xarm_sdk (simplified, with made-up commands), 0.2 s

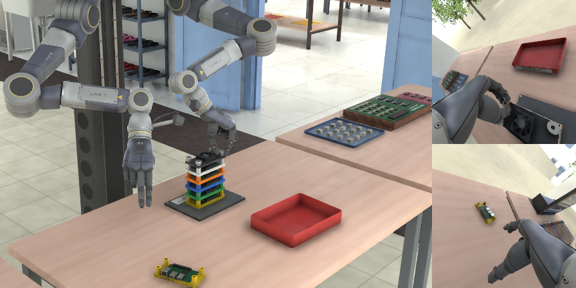R 437 -275 947, 0 0 -100, 74 -68 0, 96, tips 15 -12 123, 24 105 124, 6 106 125, -10 40 66, -22 39 60. L 402 48 962, 0 0 -100, -65 -76 0, 9, tips 14 -34 124, 24 -57 125, 6 -58 125, -10 -43 56, -22 -42 51. Base. Camera 1619 -1250 1686, -64 67 -37, 72 69 1
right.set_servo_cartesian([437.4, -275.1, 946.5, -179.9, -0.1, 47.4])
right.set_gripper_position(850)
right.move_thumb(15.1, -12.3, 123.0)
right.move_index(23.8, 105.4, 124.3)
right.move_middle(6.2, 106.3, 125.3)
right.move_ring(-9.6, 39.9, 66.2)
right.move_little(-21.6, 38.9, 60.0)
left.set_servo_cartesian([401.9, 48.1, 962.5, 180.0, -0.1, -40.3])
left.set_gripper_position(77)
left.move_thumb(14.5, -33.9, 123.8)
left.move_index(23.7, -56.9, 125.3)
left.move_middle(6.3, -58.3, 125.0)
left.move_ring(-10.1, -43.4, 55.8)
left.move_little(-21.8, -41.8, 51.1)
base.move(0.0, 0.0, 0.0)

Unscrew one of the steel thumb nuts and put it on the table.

right.set_servo_cartesian([437.0, -274.4, 947.0, -180.0, -0.1, 47.4])
right.move_thumb(14.9, -12.0, 123.1)
right.move_middle(5.4, 106.3, 125.3)
right.move_ring(-9.6, 39.9, 66.8)
right.move_little(-21.2, 38.9, 60.3)
left.set_servo_cartesian([401.9, 49.2, 965.0, 179.9, -0.1, -40.4])
left.set_gripper_position(0)
left.move_thumb(14.5, -40.9, 121.8)
left.move_index(22.7, -52.9, 123.3)
left.move_middle(6.3, -54.3, 123.0)
left.move_ring(-10.2, -43.7, 55.6)
left.move_little(-21.4, -41.8, 51.2)
base.move(0.1, -0.1, 0.0)
